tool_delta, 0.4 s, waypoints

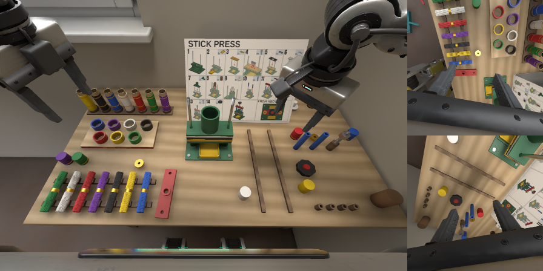R 206 286 253, 10 99 9, -65 0 76, 65. L -261 226 239, 0 100 0, 34 0 94, 69. Base. Head 0 55. Camera 536, 0 82 57, 100 0 0

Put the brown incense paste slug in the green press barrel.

R461420529510491552497 L500500500500500500500
